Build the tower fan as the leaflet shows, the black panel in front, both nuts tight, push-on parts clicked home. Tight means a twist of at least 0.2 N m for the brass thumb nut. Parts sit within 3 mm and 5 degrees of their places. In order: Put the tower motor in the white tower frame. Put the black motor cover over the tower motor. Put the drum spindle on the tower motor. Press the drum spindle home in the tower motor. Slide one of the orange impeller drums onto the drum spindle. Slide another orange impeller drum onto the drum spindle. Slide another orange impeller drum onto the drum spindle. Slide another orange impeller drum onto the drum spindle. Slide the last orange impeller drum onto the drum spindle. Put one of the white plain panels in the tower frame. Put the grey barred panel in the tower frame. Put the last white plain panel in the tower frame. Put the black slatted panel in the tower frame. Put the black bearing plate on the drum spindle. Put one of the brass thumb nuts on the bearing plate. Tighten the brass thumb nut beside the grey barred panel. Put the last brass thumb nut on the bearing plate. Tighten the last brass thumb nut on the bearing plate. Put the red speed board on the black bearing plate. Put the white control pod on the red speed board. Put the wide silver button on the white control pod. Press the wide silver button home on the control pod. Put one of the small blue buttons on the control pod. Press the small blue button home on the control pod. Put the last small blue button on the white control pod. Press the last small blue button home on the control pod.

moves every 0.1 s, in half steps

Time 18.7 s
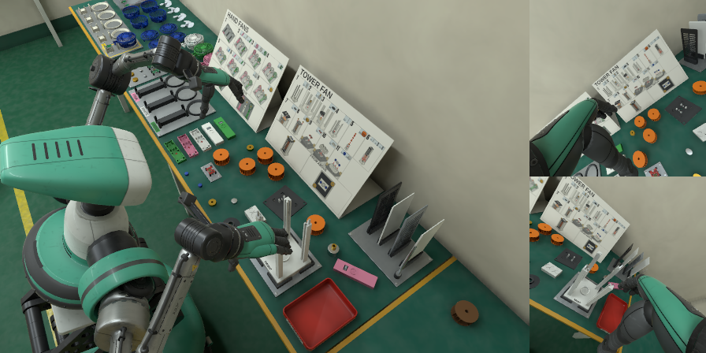C552 R487679336500600500585501552096t515488623i521606624m504606625r487607622l472604602e429675261 L462667440500600500415500447096t515512623i521394624m504394625r487393622l472396602e380659469

hold
R498494499 L498494499
R496484498e509494496 L496482498e511500501
R495470497501500498500e513484493 L495468497501500498500e517494502
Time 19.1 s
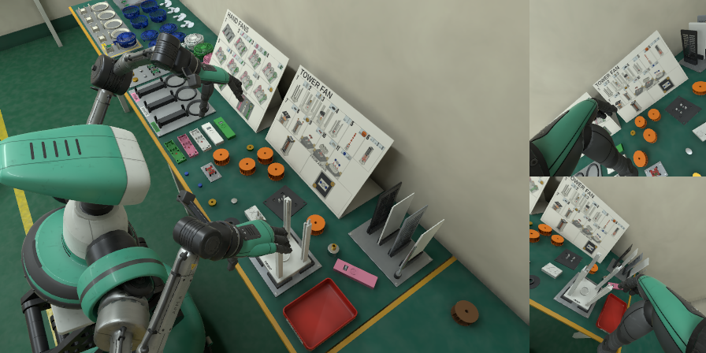C552 R486676336500600500585500552096t515488623i521606624m504606625r487607622l472604602e430674261 L462664440500600500415500447096t515512623i521394624m504394625r487393622l472396602e381659469

R495458497e509466491 L495458497e512482499
R495452497e504454493 L495452497e510474494
R498444499e500444496 L496444498e511468487
R500450500501500498500e498448495 L500452500500500500500e505468489
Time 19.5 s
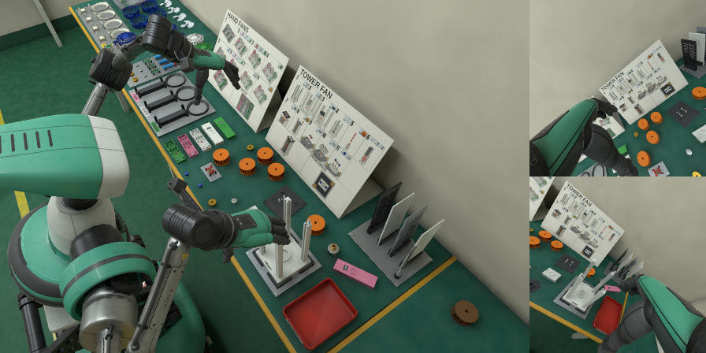C552 R486665335500600500585499552096t515488623i521606624m504606625r487607622l472604602e431665260 L461652439501600500415501447096t515512623i521394624m504394625r487393622l472396602e383653468

R500456500e496450494 L500456500e501466489
R500462500e495452493 L500462500e497466492
R500460500e494450495 L500462500e497466492
R500460500e496448496 L500460500e500466491
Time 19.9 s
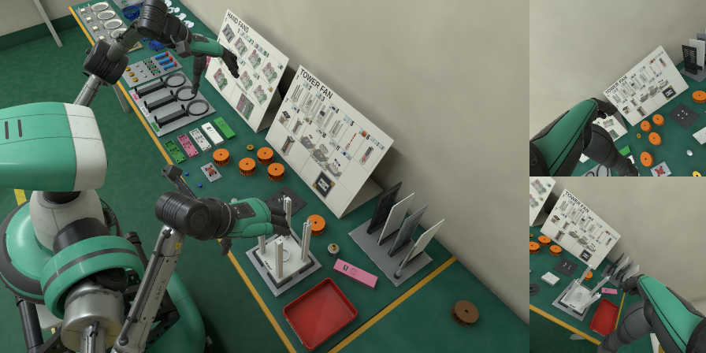C552 R486656335501600500585499552096t515488623i521606624m504606625r487607622l472604602e430654258 L461644439501600500415501447096t515512623i521394624m504394625r487393622l472396602e383645466

R500458500e494446495 L500458500e499464488
R500458500e493446496 L500458500e498464490
R500460500e495448497 L500460500e499466488
R502460501500500500500e495448497 L502462501e501468489
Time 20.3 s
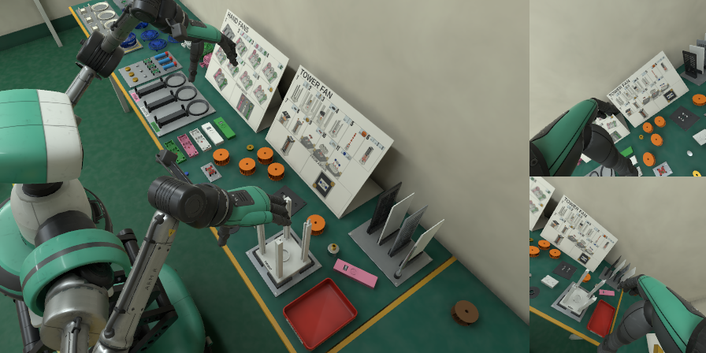C552 R486647335501600500585499552096t515488623i521606624m504606625r487607622l472604602e428642257 L461634439501600500415501447096t515512623i521394624m504394625r487393622l472396602e383638463

R501460503e495448497 L502462501e498468490
R501462503e495448497 L502464501e499468488
R502460501e495448497 L502462501e502468487
R502458501500500500500e496448498 L501460503499500502500e504470488
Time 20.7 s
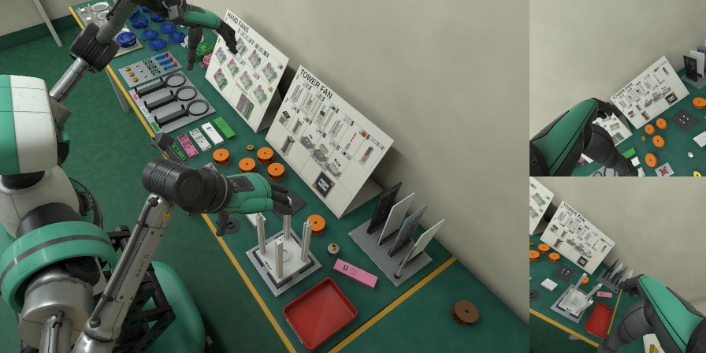C552 R486638335501600500585499552096t515488623i521606624m504606625r487607622l472604602e427630257 L462626440501600500415501447096t515512623i521394624m504394625r487393622l472396602e383631461

R502462501e496450498 L501464503e504472488
R502472501499500502500e497456496 L504472502e504478491
R502482501e502470496 L504484502e505490494
R504492502 L504494502e509506496
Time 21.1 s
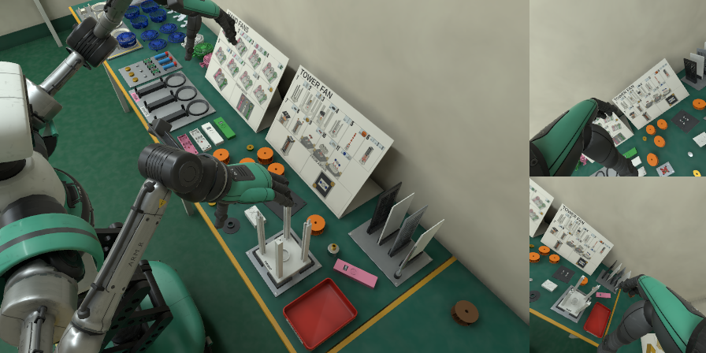C552 R486633336500600500585500552096t515488623i521606624m504606625r487607622l472604602e427621256 L462621440500600500415500447096t515512623i521394624m504394625r487393622l472396602e384626459

L504502502
hold
hold
hold
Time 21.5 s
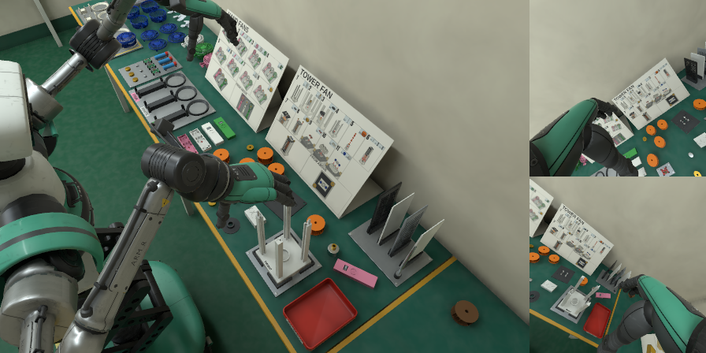C552 R487634336500600500585501552096t515488623i521606624m504606625r487607622l472604602e427620256 L463622440500600500415500447096t515512623i521394624m504394625r487393622l472396602e385627459

E500501
E503514
E509540
E515569
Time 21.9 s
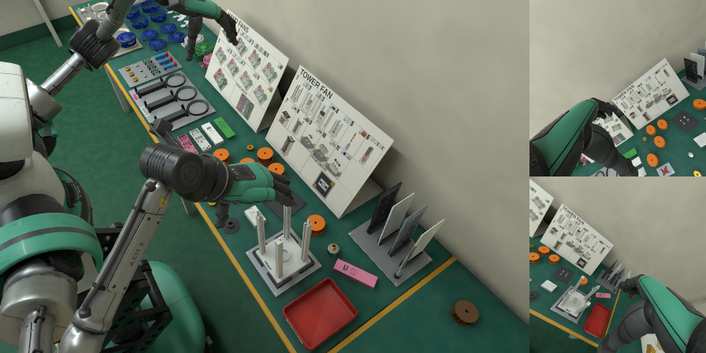C552 R487633336500600500585500552096t515488623i521606624m504606625r487607622l472604602e427620256 L463621440500600500415500447096t515512623i521394624m504394625r487393622l472396602e385627459

E518585
E517579
E511553
hold
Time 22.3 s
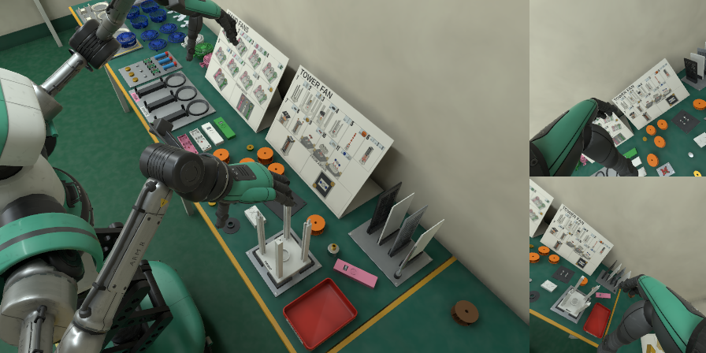C552 R487633336500600500585500552096t515488623i521606624m504606625r487607622l472604602e427620256 L463621440500600500415500447096t515512623i521394624m504394625r487393622l472396602e385627459

hold
hold
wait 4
R501500498
R502502492502502501500
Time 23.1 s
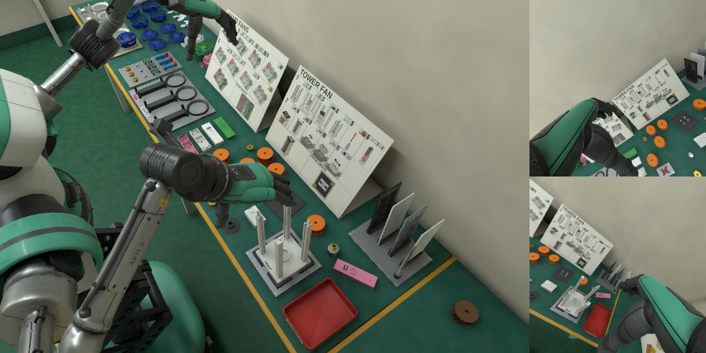C552 R487633336500600500585500552096t515488623i521606624m504606625r487607622l472604602e427620256 L463621440500600500415500447096t515512623i521394624m504394625r487393622l472396602e385627459

R508506484
R513510475504504500500e497524489
R516514470506504501500e494526487
R517518468506502501500e498532487
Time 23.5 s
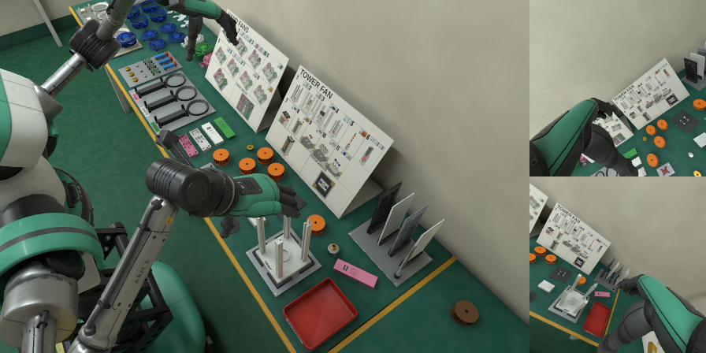C552 R489636331499600503587500550096t515488623i521606624m504606625r487607622l472604602e427626254 L463621440500600500415500447096t515512623i521394624m504394625r487393622l472396602e385628459

R521522470504502500500e502542485
R520528475506500501500
R519532484505498503500e515548495
R519534495503494502500e519544500
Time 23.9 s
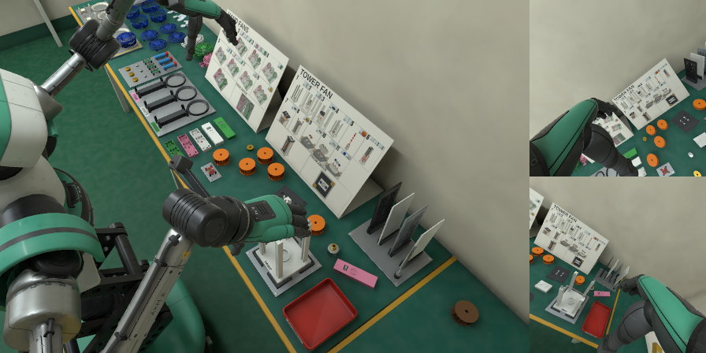C552 R494642326497600508587498550096t515488623i521606624m504606625r487607622l472604602e428636252 L463621440500600500415500447096t515512623i521394624m504394625r487393622l472396602e385627459

R518536504501492503500e526542507
R515532514500490500500e530542509
R513530524498488499500e533536515
R511524532497486498500e534524516
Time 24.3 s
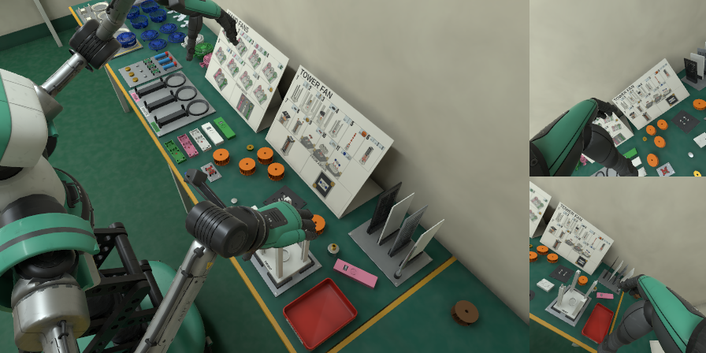C552 R497649329496600508582498557096t515488623i521606624m504606625r487607622l472604602e434644254 L463621440500600500415500447096t515512623i521394624m504394625r487393622l472396602e385627458

R507524535494486499500
R506514536493486496500
R502510534493488496500
R503506530496490495500
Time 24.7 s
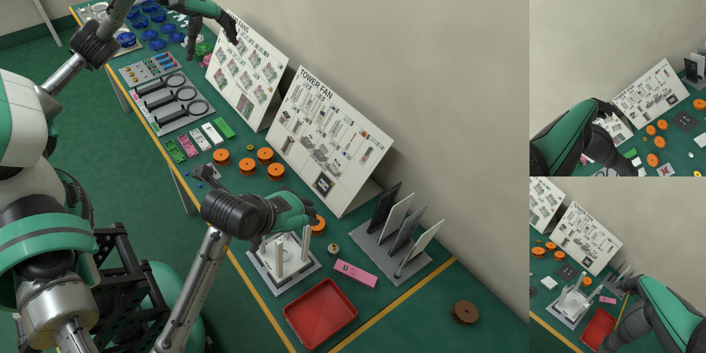C552 R499653336497600503576500565096t515488623i521606624m504606625r487607622l472604602e442649259 L463621440500600500415500447096t515512623i521394624m504394625r487393622l472396602e385627458

R503504523496492495500
R500502516495494497500
R499500509
hold
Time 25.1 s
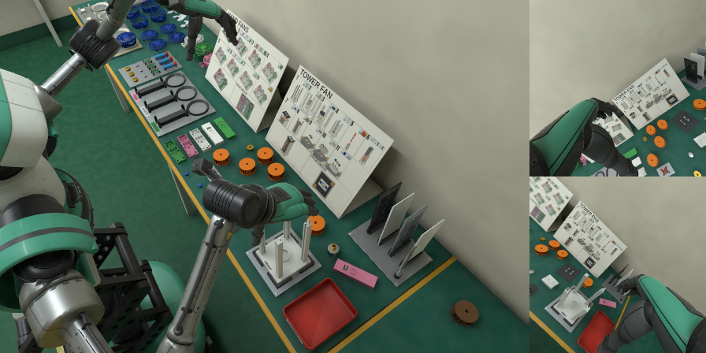C552 R499653340500600500573500568096t515488623i521606624m504606625r487607622l472604602e445651262 L463621440500600500415500447096t515512623i521394624m504394625r487393622l472396602e385627458

hold
hold
Rm500499500
Ri498500500m500485500r500492501l500499501
Ri496500500m500453485r500462496l502480507
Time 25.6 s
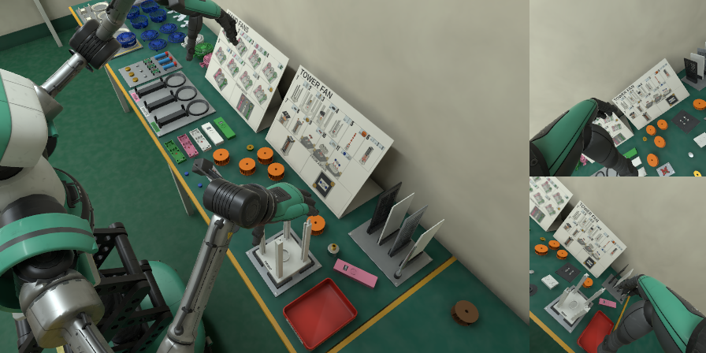C552 R499653340500600500573500568096t515488623i520606624m504595625r487600622l472603603e445651262 L463621440500600500415500447096t515512623i521394624m504394625r487393622l472396602e385627458

Ri495500500m501446465r502438471l505448498
Rm502461454r502449450l507439471
Ri498500500m502484466r503477452l505462452
Rr501496475l502489465
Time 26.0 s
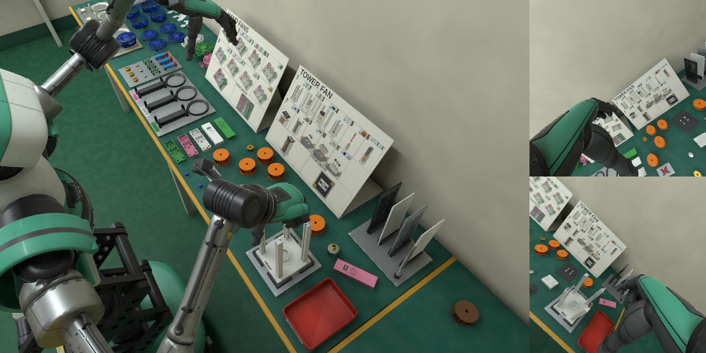C552 R499653340500600500573500568072t515488623i516605624m506544577r490540570l479538569e445651262 L463621440500600500415500447096t515512623i521394624m504394625r487393622l472396602e385627458

Rl500500484
Rr500500498l500500496
Rl500501497 L489506510e487502513
Rl500501499 L470518526500502500500e461502537
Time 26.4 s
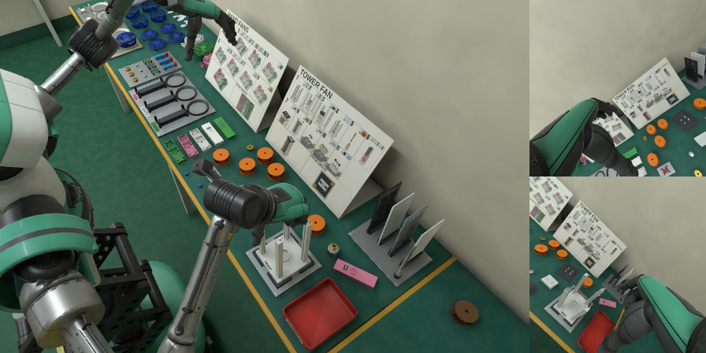C552 R499654340500600500573500568072t515488623i515606624m506543575r490540566l478539560e445651262 L461623441500600500415500447096t515512623i521394624m504394625r487393622l472396602e384628460

L452530543500504500500e432506557
L437540557500504500500e411508565
L430548565499506502500e407524563
L430550565497506501500
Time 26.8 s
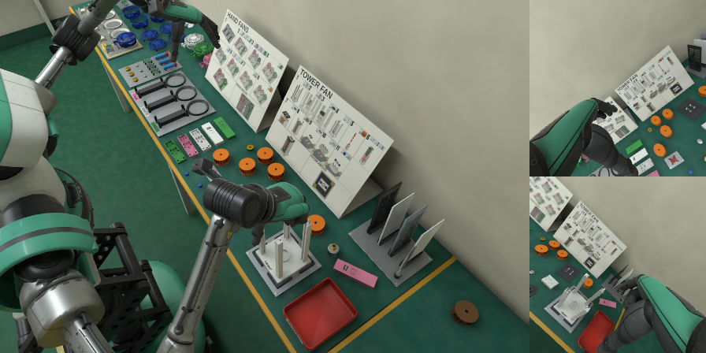C552 R499653340500600500573500568072t515488623i515606624m506543575r490540566l478539560e446651262 L447632454500600500413500451096t515512623i521394624m504394625r487393622l472396602e367630472

L431550563498506499500
L430550565500506500500
L430550565
L430550565499504502500
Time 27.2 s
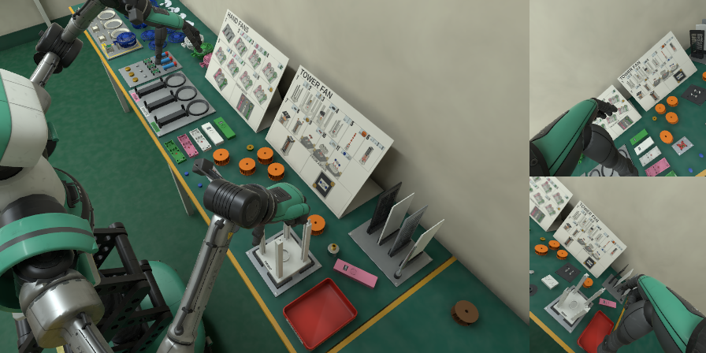C552 R499654340500600500573500568072t515488623i515606624m506543575r490540566l478539560e445651262 L432643467500600500411500454096t515512623i521394624m504394625r487393622l472396602e347641481

L429550567499506502500
L429550567500506500500
L430550565502506501500
L430550565502506501500
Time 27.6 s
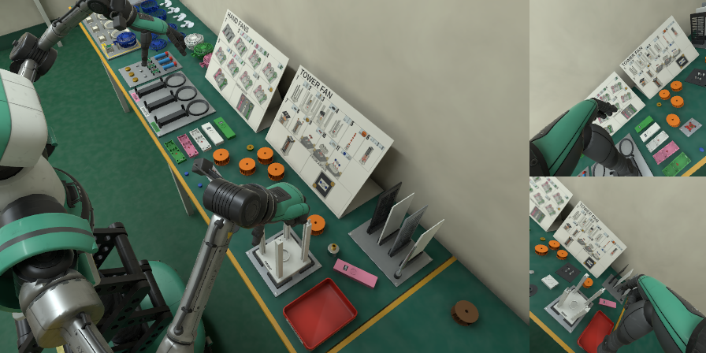C552 R499653340500600500573500568072t515488623i515606624m506543575r490540566l478539560e445651262 L417654481500600500409500458096t515512623i521394624m504394625r487393622l472396602e325647481

L433546560499504502500
L442540553499504502500
L456532541500504500500
L472522527
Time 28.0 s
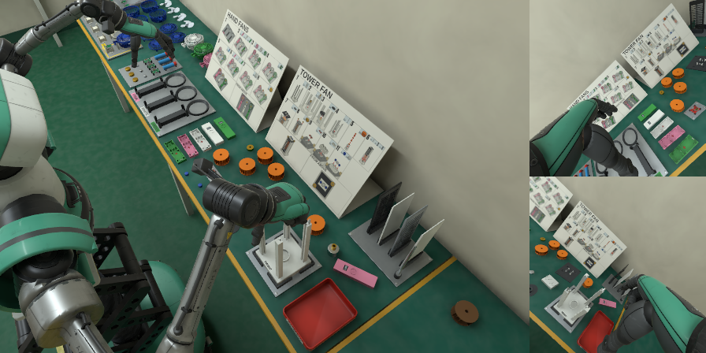C552 R499653340500600500573500568072t515488623i515606624m506543575r490540566l478539560e445651262 L405662492500600500408500461096t515512623i521394624m504394625r487393622l472396602e307648476

L484510514
L494504506
hold
hold
hold
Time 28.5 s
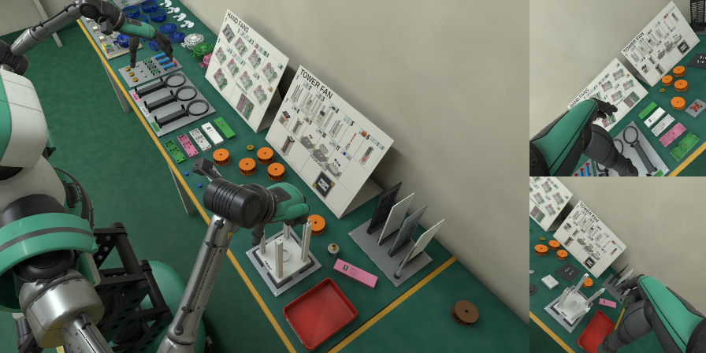C552 R499653340500600500573500568072t515488623i515606624m506543575r490540566l478539560e445651262 L404663493500600500408500461096t515512623i521394624m504394625r487393622l472396602e304648475

L498498499 B500498501
B502491502
B504480505
B507470507
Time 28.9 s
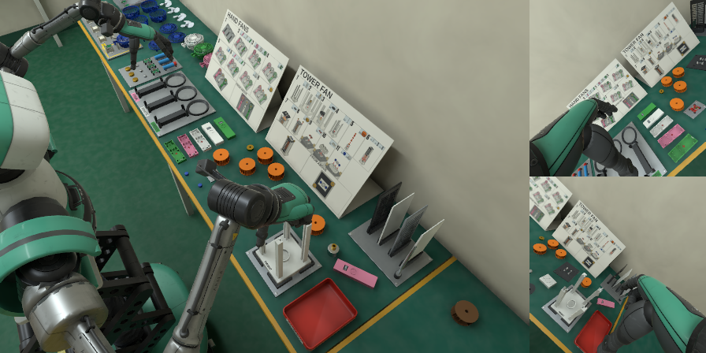C552 R502653338500600499573500569072t515488623i515606624m506543575r490540566l478539560e449651260 L406664490500600499408500460096t515512623i521394624m504394625r487393622l472396602e306648472

B509461509
B511453512
B512446514
B513441515
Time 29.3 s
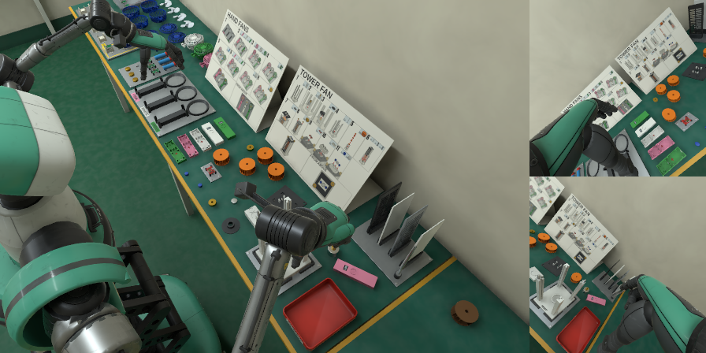C552 R519653327500600500570500571072t515488623i515606624m506543575r490540566l478539560e467651249 L417663476500600500410500456096t515512623i521394624m504394625r487393622l472396602e317648456

B514437516
B515434516
B516433516
B515434517
